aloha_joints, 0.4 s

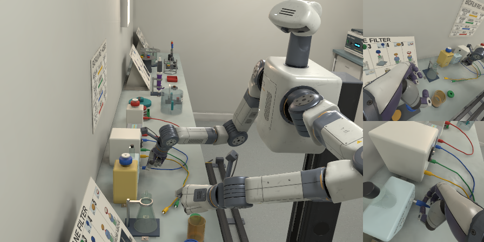R joints 10 23 -21 98 -3 -90 122, 531 -296 29, 39 23 -89, -2 -97 -26, 2, tips 18 34 106, 18 57 108, 6 45 62, -10 43 56, -22 42 51. L joints 60 97 -89 127 132 -19 -9, 380 261 243, -12 -70 -71, -99 17 0, 21, tips 17 -22 106, 17 -72 107, 6 -44 74, -10 -40 66, -21 -39 60. Torso joints 781. Base. Camera 515 1228 870, -8 -93 -37, -100 6 6
[1.043, 1.695, -1.560, 2.210, 2.305, -0.336, -0.153, 0.22, 0.017, -0.022, 0.106, 0.017, -0.072, 0.107, 0.006, -0.044, 0.074, -0.010, -0.040, 0.066, -0.021, -0.039, 0.060, 0.182, 0.408, -0.369, 1.702, -0.053, -1.576, 2.126, 0.02, 0.018, 0.034, 0.106, 0.018, 0.057, 0.108, 0.006, 0.045, 0.062, -0.010, 0.043, 0.056, -0.022, 0.042, 0.051, 0.781, 0.000, 0.000, 0.000]

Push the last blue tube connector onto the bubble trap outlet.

[1.043, 1.692, -1.558, 2.207, 2.302, -0.337, -0.149, 0.22, 0.017, -0.022, 0.106, 0.017, -0.072, 0.107, 0.006, -0.044, 0.074, -0.010, -0.040, 0.066, -0.021, -0.039, 0.060, 0.213, 0.409, -0.382, 1.669, -0.042, -1.569, 2.129, 0.00, 0.019, 0.046, 0.099, 0.022, 0.043, 0.100, 0.006, 0.045, 0.062, -0.010, 0.044, 0.056, -0.022, 0.042, 0.051, 0.781, 0.000, 0.000, 0.000]
